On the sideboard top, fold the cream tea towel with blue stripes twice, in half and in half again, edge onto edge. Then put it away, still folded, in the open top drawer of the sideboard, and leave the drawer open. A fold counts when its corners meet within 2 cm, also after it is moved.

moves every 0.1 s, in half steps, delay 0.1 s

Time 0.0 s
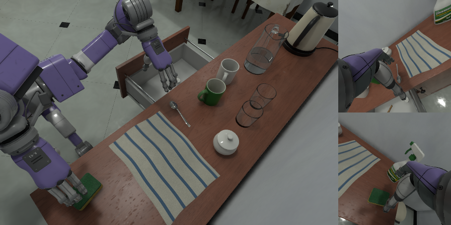C559 R448630279500600500570500429096t515488623i521606624m504606625r487607622e380615251 L499633364500600500430500571096t515512623i521394624m504394625r487393622e459636430

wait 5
Re499496498 Le504502500
hold
hold
Re498496496 Le506504499
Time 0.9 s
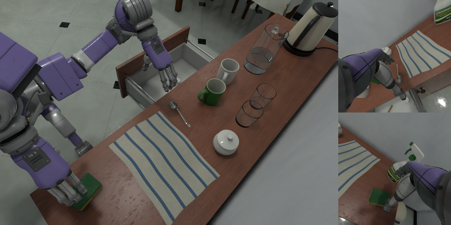C559 R448630279500600500570500429096t515488623i521606624m504606625r487607622e380614251 L499633365500600500430500571096t515512623i521394624m504394625r487393622e460636430

hold
Re496492497 L500500500e508506498
R500504500 Le508508498
Le514510492
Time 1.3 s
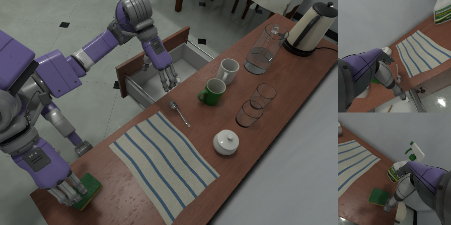C559 R448630279500600500570500429096t515488623i521606624m504606625r487607622e379613250 L499633364500600500430500571096t515512623i521394624m504394625r487393622e461637430

Re496494497 Le516514491
Re496492497 L500502500e527528479
Re496492497 Le545544457
Re496490497 L501500497e543542454
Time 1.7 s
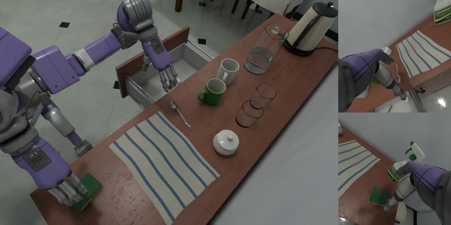C559 R447630279500600500570500429096t515488623i521606624m504606625r487607622e379611250 L499633365500600500430500571096t515512623i521394624m504394625r487393622e467644425

Re496492497 Le526522468
Re496492497 Le511512483
Re496490497 L498502501e504506491
Re496490497 Le501502497
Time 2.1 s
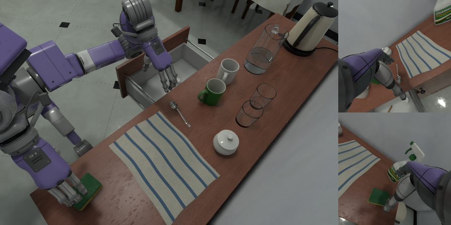C559 R448630279500600500570500429096t515488623i521606624m504606625r487607622e378609249 L499633364500600500430500571096t515512623i521394624m504394625r487393622e471647420

Re496490497 Le497500499
Re496490497 Le497500499
Re496490497 Le497500499
Re496492497 Le497500499
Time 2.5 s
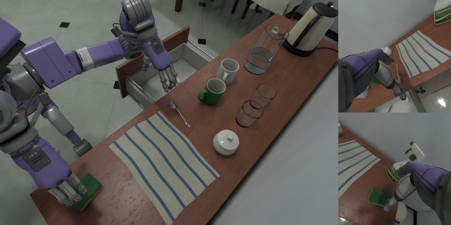C559 R448630279500600500570500429096t515488623i521606624m504606625r487607622e377607249 L499633364500600500430500571096t515512623i521394624m504394625r487393622e471647420

Re496490497 Le496498500
hold
Re497490499 Le497500499
Re496490497 Le496500500
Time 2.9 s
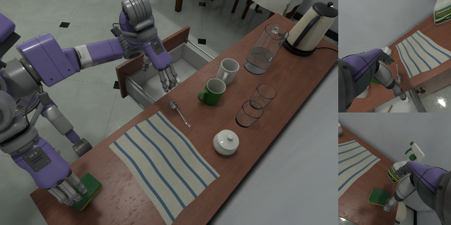C559 R448631279500600500570500429096t515488623i521606624m504606625r487607622e377605249 L499633364500600500430500571096t515512623i521394624m504394625r487393622e470647419

Re495486498 L501498502e496498500
R500500500e497490499 Le496500497
Re497492499 Le496500497
Re497490499 Le495498498
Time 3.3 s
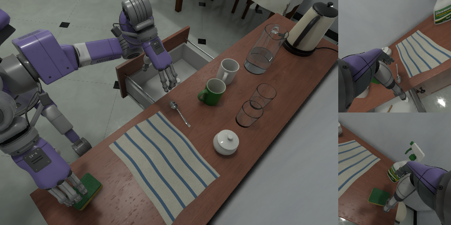C559 R448630279500600500570500429096t515488623i521606624m504606625r487607622e376603248 L499633364500600500430500571096t515512623i521394624m504394625r487393622e469647419

hold
Re497492499 Le497500499
Re497492499 Le496500497
hold
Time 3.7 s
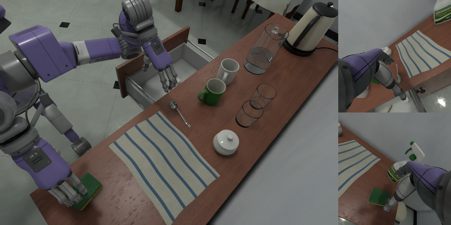C559 R448630279500600500570500429096t515488623i521606624m504606625r487607622e375601248 L499633364500600500430500571096t515512623i521394624m504394625r487393622e468647419

Re499494498 Le496500500
hold
R500498500e497492499 Le497498499
hold
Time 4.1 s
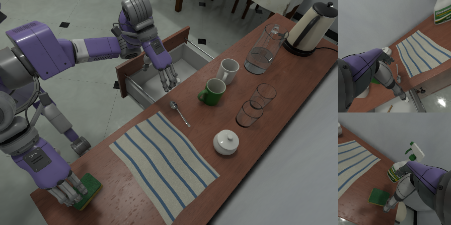C559 R448630279500600500570500429096t515488623i521606624m504606625r487607622e375600248 L499633364500600500430500571096t515512623i521394624m504394625r487393622e468647419

Re498494501 Le497498499
hold
R500498500e500496500 Le497500499
hold
